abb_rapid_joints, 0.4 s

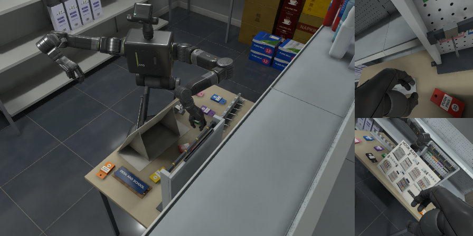R joints 139 72 -106 94 136 -85 -45, 409 -316 345, 2 8 -100, 27 96 8, 30, tips 15 37 124, 21 83 125, 0 83 126, -9 33 67, -19 34 61. L joints 111 53 -104 100 -99 104 -48, 489 332 158, 0 -21 -98, -3 -98 21, 21, tips 19 -56 117, 21 -94 125, 4 -89 126, -9 -33 67, -20 -34 60. Torso joints 232. Base. Camera 1526 402 1279, -69 -10 -71, -15 99 0
T_ROB_R: MoveAbsJ [138.5,71.8,-106.2,94.2,136.3,-84.9,-45.0], vmax, fine, tool0;
T_ROB_R: g_MoveTo 30.4;
T_ROB_R: Set_thumb [15.3,37.2,124.3];
T_ROB_R: Set_index [21.2,82.7,125.4];
T_ROB_R: Set_middle [-0.1,82.6,126.0];
T_ROB_R: Set_ring [-8.7,32.6,67.2];
T_ROB_R: Set_little [-19.3,34.2,60.6];
T_ROB_L: MoveAbsJ [111.5,52.8,-103.9,99.6,-99.2,104.4,-48.1], vmax, fine, tool0;
T_ROB_L: g_MoveTo 20.6;
T_ROB_L: Set_thumb [18.6,-56.1,117.3];
T_ROB_L: Set_index [20.7,-94.1,125.2];
T_ROB_L: Set_middle [4.0,-89.3,125.8];
T_ROB_L: Set_ring [-9.2,-32.5,67.1];
T_ROB_L: Set_little [-19.9,-34.0,60.1];
Set_torso [232.2];
Set_base [0.0,0.0,0.0];

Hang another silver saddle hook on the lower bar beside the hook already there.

T_ROB_R: Set_thumb [15.1,37.7,124.4];
T_ROB_R: Set_index [21.9,82.6,125.4];
T_ROB_R: Set_middle [-0.1,82.7,126.1];
T_ROB_R: Set_ring [-8.9,32.3,67.9];
T_ROB_R: Set_little [-18.6,34.3,60.4];
T_ROB_L: MoveAbsJ [109.0,58.2,-101.5,101.6,-92.6,103.8,-32.6], vmax, fine, tool0;
T_ROB_L: g_MoveTo 20.4;
T_ROB_L: Set_thumb [18.5,-56.0,117.3];
T_ROB_L: Set_index [21.1,-94.2,125.2];
T_ROB_L: Set_ring [-9.3,-32.4,66.9];
T_ROB_L: Set_little [-19.4,-34.0,60.2];
Set_base [0.0,0.1,0.0];
